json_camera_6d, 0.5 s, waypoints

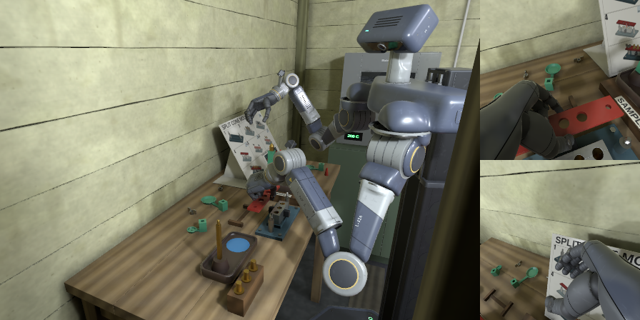R 71 -169 1247, -16 90 -40, -97 -7 22, 44, tips 15 17 124, 21 76 126, 4 77 126, -12 77 122, -27 79 109. L 80 119 1006, 22 68 70, 90 13 -41, 22, tips 15 -20 124, 16 -70 125, 6 -45 63, -10 -42 56, -22 -42 51. Base. Camera 547, -1 -94 -34
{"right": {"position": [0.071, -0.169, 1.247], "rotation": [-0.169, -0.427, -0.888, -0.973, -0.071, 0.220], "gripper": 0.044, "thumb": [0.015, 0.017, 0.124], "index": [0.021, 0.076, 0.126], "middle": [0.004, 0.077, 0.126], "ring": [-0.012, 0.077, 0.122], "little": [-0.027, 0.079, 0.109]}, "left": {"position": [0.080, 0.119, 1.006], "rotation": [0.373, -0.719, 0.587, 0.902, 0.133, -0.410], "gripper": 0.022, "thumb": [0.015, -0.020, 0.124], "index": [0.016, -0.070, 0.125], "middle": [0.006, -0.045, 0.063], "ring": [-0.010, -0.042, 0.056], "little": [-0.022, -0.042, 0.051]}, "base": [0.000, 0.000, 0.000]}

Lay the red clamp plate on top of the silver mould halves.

{"right": {"position": [0.071, -0.170, 1.247], "rotation": [-0.168, -0.426, -0.889, -0.973, -0.073, 0.219], "gripper": 0.044, "thumb": [0.015, 0.017, 0.124], "index": [0.021, 0.076, 0.126], "middle": [0.004, 0.077, 0.125], "ring": [-0.012, 0.077, 0.122], "little": [-0.027, 0.079, 0.109]}, "left": {"position": [0.105, 0.120, 0.999], "rotation": [0.375, -0.716, 0.589, 0.899, 0.127, -0.418], "gripper": 0.007, "thumb": [0.016, -0.033, 0.122], "index": [0.017, -0.058, 0.122], "middle": [0.006, -0.045, 0.063], "ring": [-0.010, -0.041, 0.057], "little": [-0.021, -0.042, 0.051]}, "base": [0.000, 0.000, 0.001]}
